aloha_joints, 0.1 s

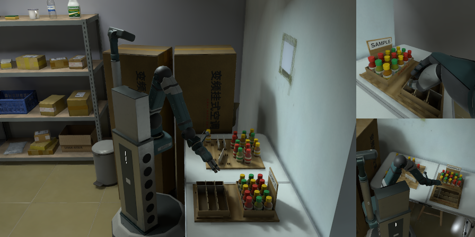R joints 93 15 135 -26 43, 72 -516 134, 39 -43 -82, -58 -80 14, 18, tips 15 31 125, 21 63 126, 4 64 125. Torso joints 468. Base. Camera -1028 -1429 1063, 61 67 -41, 73 -68 -2
[1.615, 0.259, 2.363, -0.447, 0.753, 0.19, 0.015, 0.031, 0.125, 0.021, 0.063, 0.126, 0.004, 0.064, 0.125, 0.468, 0.000, 0.000, 0.000]

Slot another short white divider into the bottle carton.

[1.614, 0.260, 2.363, -0.447, 0.753, 0.18, 0.015, 0.031, 0.125, 0.021, 0.063, 0.126, 0.004, 0.064, 0.125, 0.468, -0.014, 0.000, 0.052]
